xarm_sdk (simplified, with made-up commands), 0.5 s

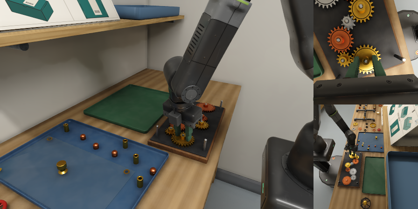R 412 -49 46, -6 -23 -97, -97 26 0, 30. Camera 263 483 428, 38 -81 -45, -90 -44 4
arm.set_servo_cartesian([412.3, -49.4, 45.7, -179.9, -13.8, -105.1])
arm.set_gripper_position(233)

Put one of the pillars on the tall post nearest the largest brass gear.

arm.set_servo_cartesian([415.3, -43.3, 71.2, -179.9, -13.8, -105.1])
